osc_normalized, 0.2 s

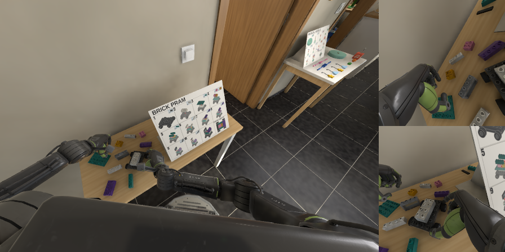R 309 266 791, -1 73 -68, 100 1 0, 52, tips 18 1 124, 16 92 125, 6 44 68, -10 41 60, -22 40 54. L 336 455 829, -1 12 -99, -98 -22 -2, 20, tips 17 -22 106, 17 -71 107, 6 -44 74, -10 -40 66, -21 -39 60. Base. Camera 93 11 1423, 59 6 -81, 11 -99 0

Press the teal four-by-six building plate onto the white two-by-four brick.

[-0.003, 0.000, 0.001, 0.000, 0.000, 0.000, 0.22, 0.003, -0.011, 0.002, 0.004, 0.012, 0.003, 0.000, 0.000, 0.000, 0.001, 0.007, -0.008, 0.004, 0.007, -0.008, -0.112, 0.148, -0.034, -0.010, -0.002, 0.216, 0.57, 0.000, 0.000, 0.000, 0.000, 0.000, 0.000, 0.000, 0.000, 0.000, 0.000, 0.000, 0.000, 0.000, 0.000, 0.000, 0.000, 0.000, 0.000]
